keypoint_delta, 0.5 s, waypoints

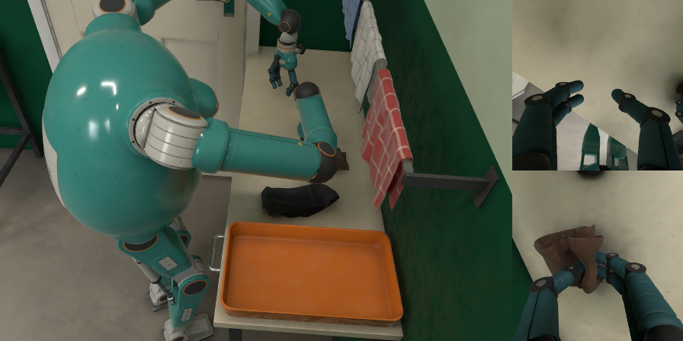R 231 955 982, 25 97 -2, -96 25 8, 7, tips 0 -23 145, 12 2 145, -12 2 146. L 127 870 1214, 1 100 -1, 60 -1 -80, 40, tips 0 29 146, 12 -28 146, -12 -28 147. Base. Camera 1760, 3 72 69, 100 -4 0

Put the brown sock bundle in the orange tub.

R514395484494501501508497500t500523491i500485492m500484491 L500500500503500497498500504t500500500i500500500m500500500 B500500500
